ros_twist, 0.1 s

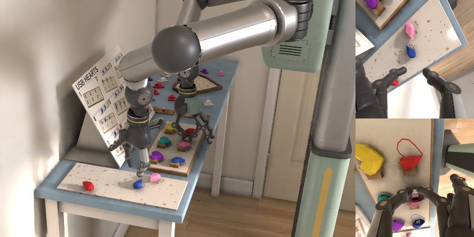R 343 -38 839, -7 7 -99, -100 2 7, 6, tips 0 -13 144, 23 80 144, 0 11 146, -23 80 144. L 430 292 893, 4 -4 -100, -73 68 -5, 33, tips 0 26 145, 23 -103 129, 0 -25 146, -23 -103 129. Base. Camera 77 1500 1669, 17 -88 -44, -97 -22 5

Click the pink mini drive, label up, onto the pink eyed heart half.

right_twist: {linear: {x: -0.005, y: 0.011, z: -0.015}, angular: {x: 0.00, y: 0.00, z: 0.00}}
right_gripper: {position: 0.000}
right_thumb: {thumb_x: 0.000, thumb_y: 0.000, thumb_z: 0.000}
right_index: {index_x: 0.000, index_y: 0.000, index_z: 0.000}
right_middle: {middle_x: 0.000, middle_y: 0.000, middle_z: 0.000}
right_ring: {ring_x: 0.000, ring_y: 0.000, ring_z: 0.000}
left_twist: {linear: {x: 0.000, y: 0.000, z: 0.000}, angular: {x: 0.00, y: 0.00, z: 0.00}}
left_gripper: {position: 0.033}
left_thumb: {thumb_x: 0.000, thumb_y: 0.000, thumb_z: 0.000}
left_index: {index_x: 0.000, index_y: 0.000, index_z: 0.000}
left_middle: {middle_x: 0.000, middle_y: 0.000, middle_z: 0.000}
left_ring: {ring_x: 0.000, ring_y: 0.000, ring_z: 0.000}
cmd_vel: {linear: {x: 0.000, y: 0.000}, angular: {z: 0.00}}
